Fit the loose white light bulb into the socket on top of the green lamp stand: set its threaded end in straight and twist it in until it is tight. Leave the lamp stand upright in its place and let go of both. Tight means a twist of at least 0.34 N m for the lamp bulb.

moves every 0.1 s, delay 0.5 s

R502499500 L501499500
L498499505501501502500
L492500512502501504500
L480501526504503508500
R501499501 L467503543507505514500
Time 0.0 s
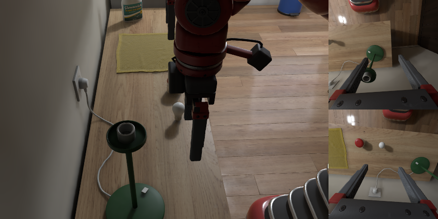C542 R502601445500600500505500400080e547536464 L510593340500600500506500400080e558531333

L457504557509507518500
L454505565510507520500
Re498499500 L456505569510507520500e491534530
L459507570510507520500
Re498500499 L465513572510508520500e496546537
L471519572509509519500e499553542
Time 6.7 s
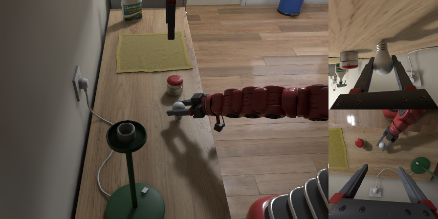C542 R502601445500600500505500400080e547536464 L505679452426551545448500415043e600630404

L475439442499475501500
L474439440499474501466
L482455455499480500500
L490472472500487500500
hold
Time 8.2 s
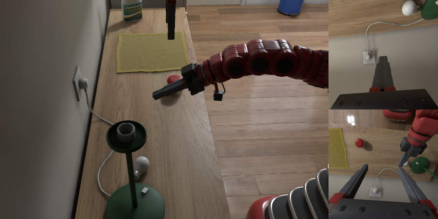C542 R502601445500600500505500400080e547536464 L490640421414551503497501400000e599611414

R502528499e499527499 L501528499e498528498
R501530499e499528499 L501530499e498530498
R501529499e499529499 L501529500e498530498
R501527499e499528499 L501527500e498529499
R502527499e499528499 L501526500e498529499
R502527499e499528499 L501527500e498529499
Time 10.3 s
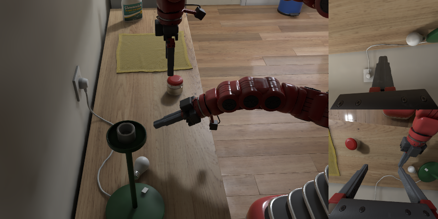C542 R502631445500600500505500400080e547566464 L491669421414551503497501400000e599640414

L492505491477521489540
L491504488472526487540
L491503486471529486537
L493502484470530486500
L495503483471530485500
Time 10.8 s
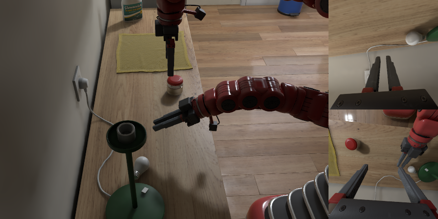C542 R502631445500600500505500400080e547566464 L490670420415553504493496400021e598640414

L496501482471530485500
L497501480471530485500
L498499479471531485500
L500500478472531485500
L500498478473531485500
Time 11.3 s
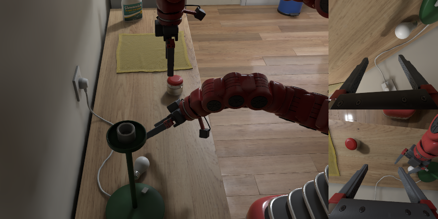C542 R502631445500600500505500400080e547566464 L486672415431572508451462422080e582634407

L501498478473531485500
L502498478472531485500
L502497480473531485500e467463482
L502497483475529486500e468461484
L503498485478525488500
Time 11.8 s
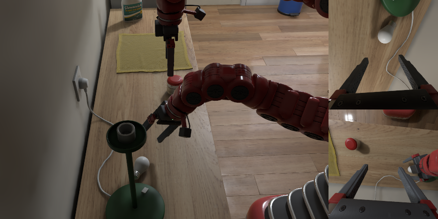C542 R502631445500600500505500400080e547566464 L485673407451587501417454470080e567624399

L504499490484519491500
L503499494489513494500
L502498497495507496500
hold
L501498500
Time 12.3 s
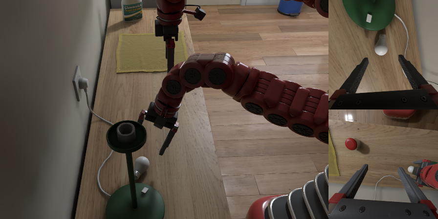C542 R502631445500600500505500400080e547566464 L485673399467593484407472524080e554610393

hold
hold
hold
L500502499500501501477
L498506498
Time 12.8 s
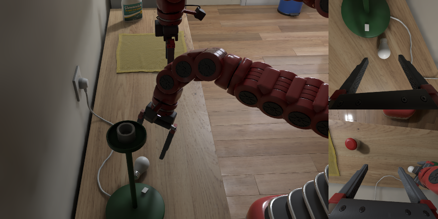C542 R502631445500600500505500400080e547566464 L486673398471593479409480537080e551605392

L495514495499503501500
L493521494499503501500
L492525493
L492524495
L494521494
L496517496501501500500
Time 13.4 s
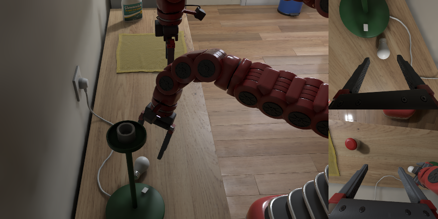C542 R502631445500600500505500400080e547566464 L484675398470593479410480538058e551606392

L498512497
L498507497
hold
hold
hold
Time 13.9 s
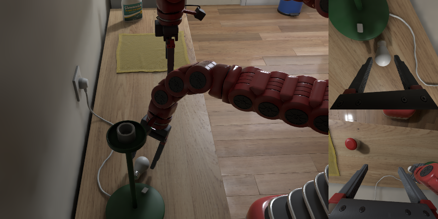C542 R502631445500600500505500400080e547566464 L481685395470593479411480540057e547608391

L502499499
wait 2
L502499499500500500460
L502499499500500500460
L502499499500500500460
hold
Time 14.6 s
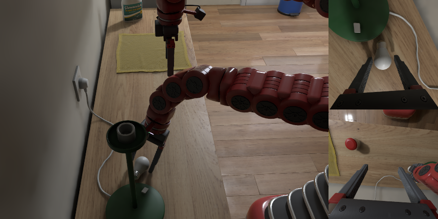C542 R502631445500600500505500400080e547566464 L480687395469593480411480541057e546608391

L502498499500500501460
L502498499500500501490
L502498499500500500490
L502499499500500500490
hold
hold
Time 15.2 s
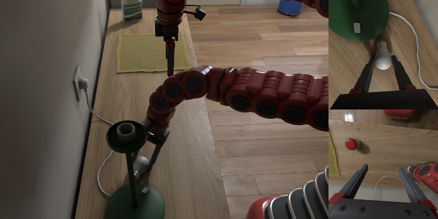C542 R502631445500600500505500400080e547566464 L480687395469593480411480541043e546608391

hold
hold
hold
hold
hold
hold
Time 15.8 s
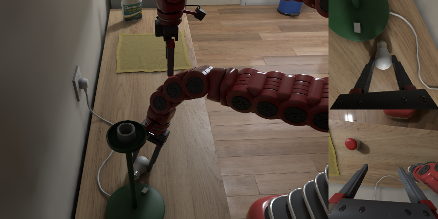C542 R502631445500600500505500400080e547566464 L480687395469593480411479540043e546609391

L503498499
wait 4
R501497499 L501497500
R501492499e498493499 L502492500e498494502
R501484499e498485498 L502484499e498486502
R502475500e498476499 L502475499e498476502
R502468500e498469499 L502468499e498470501
R502462500e498466499 L502462500e498465501
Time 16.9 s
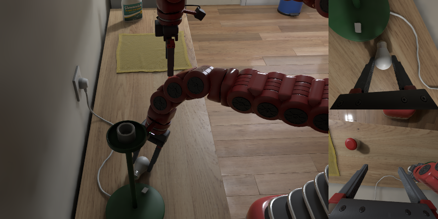C542 R502631445500600500505500400080e547566464 L481687395469593479411479540043e547609391

R501462500e497466499 L502462499e498466500
R501465499e497468499 L501465499e498467501
R502469499e498469499 L501468499e497469501
R502470499e498469499 L501469499e497469502
R502469500e498469499 L502468499e498469501
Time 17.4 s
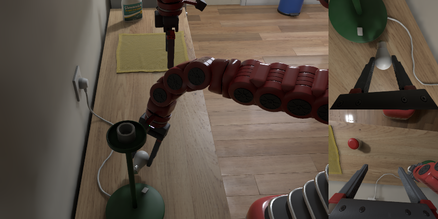C542 R502621445500600500505500400080e547557464 L481677395469593479411479540043e547600391

R502470500e498470499 L502469499e498470501
R502474500e498472499 L502474499e497472502
R502482499e498479498 L502482499e497479502
hold
R501496499
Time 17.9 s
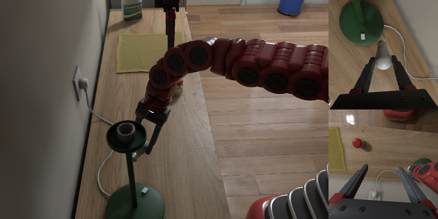C542 R502608445500600500505500400080e547544464 L480664395469593479411479540043e547587391

L502498499
hold
hold
L500493499501497502500
L497488499503492504500
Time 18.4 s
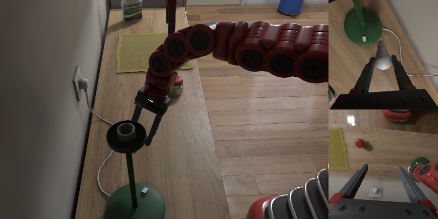C542 R502601445500600500505500400080e547536464 L481657395469593480411479540043e547579391

L491477499507483508500
L486467499510476511500
L485460498512471514500
L486458498513469515500
L487456497513468516500
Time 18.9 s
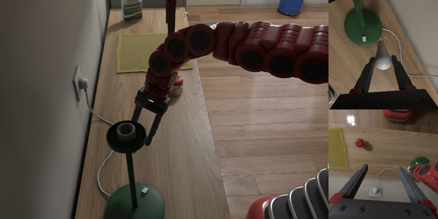C542 R502601445500600500505500400080e547536464 L480656395468593479410478538043e547580391

L488454496513468517500
L490454496513468517500
L493455493513469517500
L494454493513469518500
L495454491513470518500
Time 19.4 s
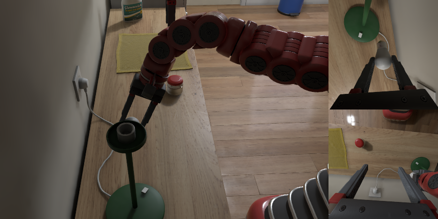C542 R502601445500600500505500400080e547536464 L474641394459589481409458496043e550583393

L497455489514470518500
L499455488514470519500
L501457485513470519500
L502459484513470519500
L503460481512470519500
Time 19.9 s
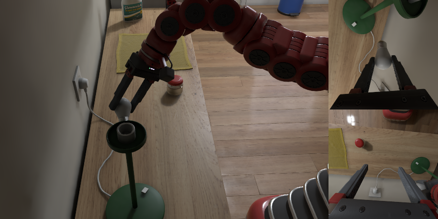C542 R502601445500600500505500400080e547536464 L470623392447581476434443451043e553582398

L505463479512469519500
L507465476511469520500
L508468474511469520500
L509471471511469520500
L510475470511469520500
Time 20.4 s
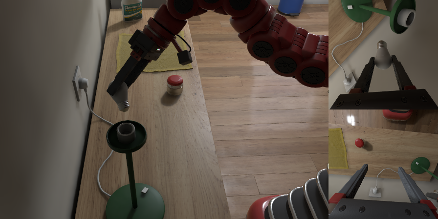C542 R502601445500600500505500400080e547536464 L470606386439571466478444420043e556580402

L510480468510469520500
L510485468510469520500
L509491467510470520500
L509496467510470520500
L507501470510472519500
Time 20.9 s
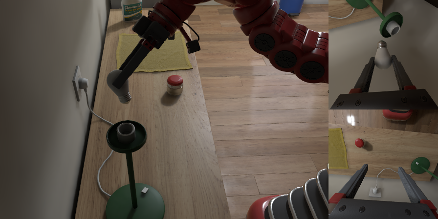C542 R502601445500600500505500400080e547536464 L473593376439561449530459414043e556578405

L505505474509475518500
L503505481507482514500
L503504486505488510500
hold
L502501496501497502500
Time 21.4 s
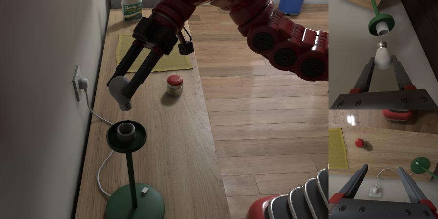C542 R502601445500600500505500400080e547536464 L476590364447553434569482430043e555579405

hold
hold
hold
L502499499
L502501499
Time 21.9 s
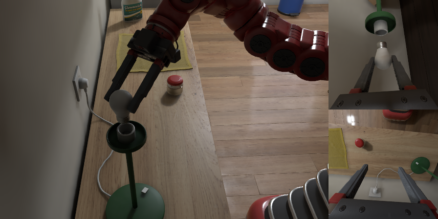C542 R502601445500600500505500400080e547536464 L477592357454551427584500446043e553579403

L503503500
L502505500
L502506501499500500500
L502506500
L502506500
L502506500
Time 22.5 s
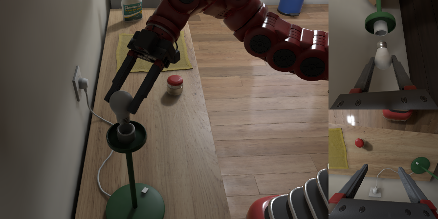C542 R502601445500600500505500400080e547536464 L477592357454550427585500447043e553579403

L502506500
L502506500
L501506500
L501506499
L501506499
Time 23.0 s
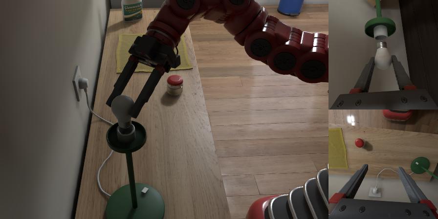C542 R502601445500600500505500400080e547536464 L477596358454550426585499447043e554582403

L501506499500500500500
L501506499
L501506499
L501505499
L502504499
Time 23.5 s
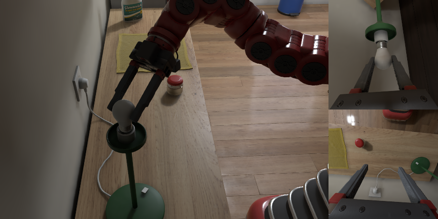C542 R502601445500600500505500400080e547536464 L478599358454550426585499447043e554584403

L502499499
hold
L501499499
hold
hold
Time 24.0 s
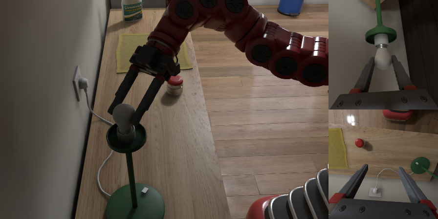C542 R502601445500600500505500400080e547536464 L477600358454549426585499447043e555585403

hold
L501500499501502500500
L501502499501505500500
L501505499501510500500
L500507500500516500500
L500507500500521500500
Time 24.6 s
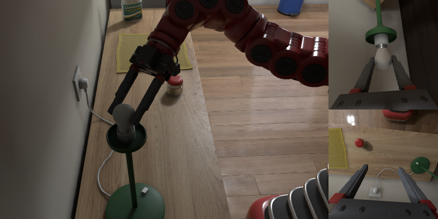C542 R502601445500600500505500400080e547536464 L477600358454550426585499447043e555585403

L500506500500524499500
L500506500501525498500
L500506500501525498500
L500506500500525498500
L500506500500525498500
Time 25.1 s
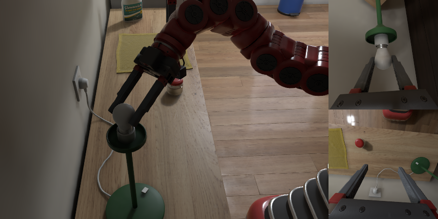C542 R502601445500600500505500400080e547536464 L477600358442549434575500434043e560592399

L500506500500525498500
L500506500500525498500
L500506500499525498500
L500506500499525498500
L501507501499525498500
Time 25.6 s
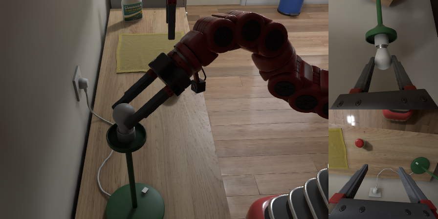C542 R502601445500600500505500400080e547536464 L477601359423548459546500411043e567599389

L501507501499525498500
L501507501499525498500
L501507500499525498500
L501507500499525498500
L501507500498525498500
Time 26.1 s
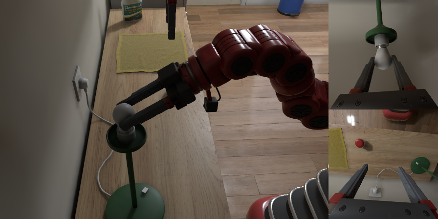C542 R502601445500600500505500400080e547536464 L476601360413548489512500401043e570602375

L501508501498525498500
L502508501498525498500
L502508501498525498500
L502508501498525498500
L502508501498525498500
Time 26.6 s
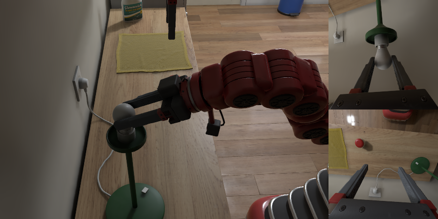C542 R502601445500600500505500400080e547536464 L476601361415548521476500403043e569600360

L502508500498525498500
L502508501498525499500
L503508501498525499500
L503508501498525499500
L503508501498526498500
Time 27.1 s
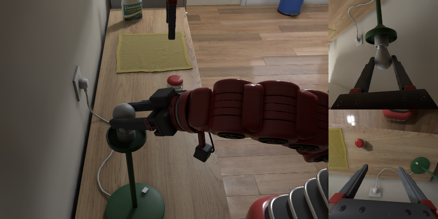C542 R502601445500600500505500400080e547536464 L477601361426548547446499416043e566596345

L503507500498521498500
hold
hold
L501506499498501499500
hold
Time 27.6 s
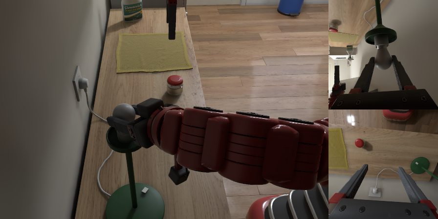C542 R502600445500600500505500400080e547536464 L477601362450548572418498443043e558581322

hold
hold
L501501500499498499515
L500503499498495499500
L499503499498488499500e514523516
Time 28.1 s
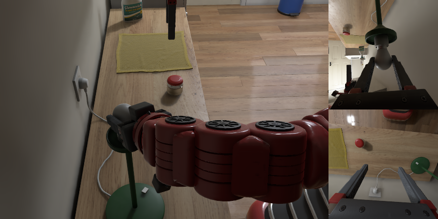C542 R502601445500600500505500400080e547536464 L477601362458548577412499453043e555572317

L498499500499481500500
L497494499500475501500
L496495498501472501500
Re497500499 L495498497500471500500e514530561
Re499500498 L494500497500468500500e513521573
L494501495500462500500e514517587
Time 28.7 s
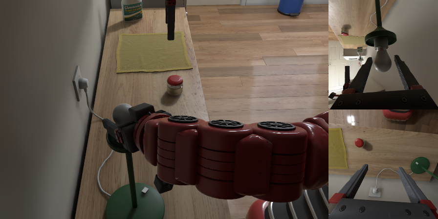C542 R501601445500600500505500400080e547536464 L477603361453551572416499446058e559579322

L496503493501456500500
L497504492501452499500
L498503492500451499500
L499502491499450500500
L500500492498450500500
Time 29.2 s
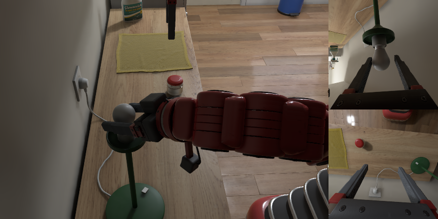C542 R502601445500600500505500400080e547536464 L475601360428550548444498417058e565591348

L502499492498451501500
L502497494498451501500
L504497494498451502500
L506497494499453501500
L507495493499458502500
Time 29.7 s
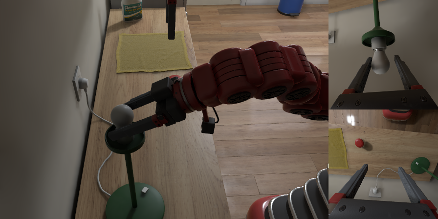C542 R502601445500600500505500400080e547537464 L474603357415552493508500400059e569596382

L507495494499463501500
L507497496500470501500
L507498497501480501500e476474510
L506499497501490500500
hold
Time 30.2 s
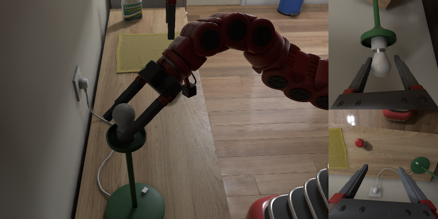C542 R502601445500600500505500400080e547537464 L474604355438551440569498428058e559591397

hold
L501500500
L500499500500501500460
L499499501500500500460
L497499501500500500460
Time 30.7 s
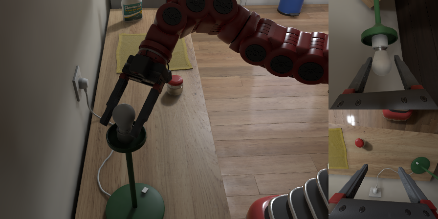C542 R502601445500600500505500400080e547537464 L476603353461550422589499455058e551582401

L498499501500500500460
L499499500500501500490
L499501500501505501490
L498503501501510501490
L495505503500520501500
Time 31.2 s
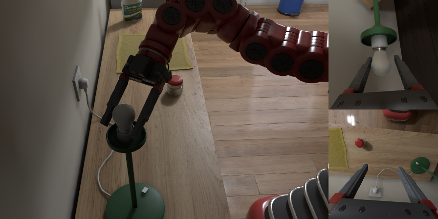C542 R502601445500600500505500400080e547537464 L476603353461550423589498454048e550581401

L493508504500529501500
L493509506500536500500
L493509507500540500500e534534473
L494509507500541499500e530525471
L495509508500541499500e524518469
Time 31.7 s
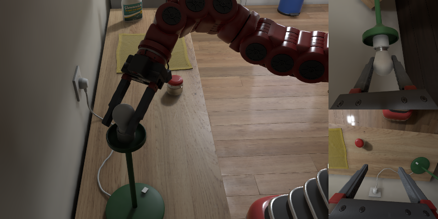C542 R502601445500600500505500400080e547537464 L475603354457550425586498449043e553585399

L496509508500540499500e517513464
L497508509500540499500e510508458
L498508510500541499500
L499508510500541499500
L501508510499541499500
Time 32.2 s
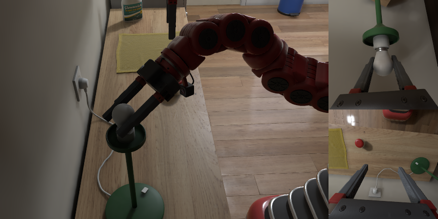C542 R502601445500600500505500400080e547537464 L472604356424549457549499413043e566598389

L502507511499541499500
L503507511499542499500
L504506511499542500500
L506507510499542500500
L508507510499541500500e480472421
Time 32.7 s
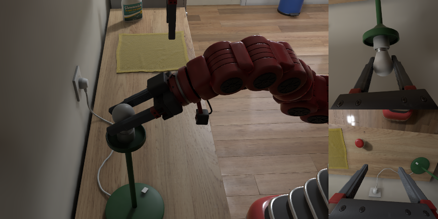C542 R502601445500600500505500400080e547537463 L471604360413549505494500400043e568598370

L508507507499537500500e479469430
L508507505500531500500e479467444
Re500496500 L507507504500526499500e478463460
L506506504500521499500e477462473
L505505503500514499500
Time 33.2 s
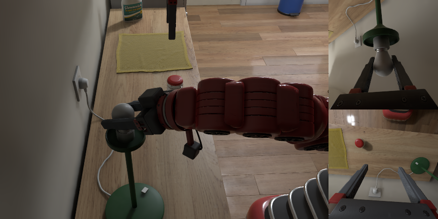C542 R502600445500600500505500400080e547537463 L472604365430550551441499420043e561590340

L503505502500507500500
hold
hold
hold
L501504501500500500515
